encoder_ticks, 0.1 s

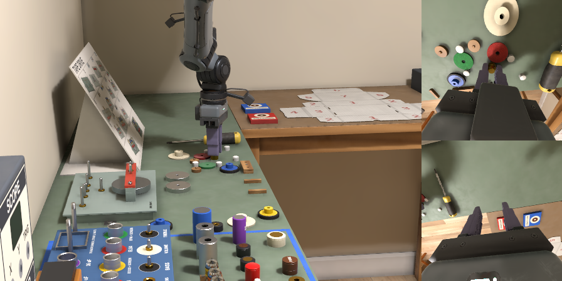R joints 38 57 -106 123 -44 -53 -44, 143 -229 183, 0 0 -100, 1 -100 0, 46. L joints 28 26 -110 86 -29 -49 112, 134 109 26, 0 0 -100, -33 -94 0, 18. Torso joints 715. Base. Camera 267 1793 526, -7 -96 -27, -100 8 -2
2479,2694,845,3451,1549,1442,1551,46,2368,2343,800,3027,1720,1490,3319,18,715,0,0,2048

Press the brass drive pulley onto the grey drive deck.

2479,2694,845,3451,1549,1442,1551,46,2368,2343,800,3027,1720,1490,3319,0,715,0,0,2048
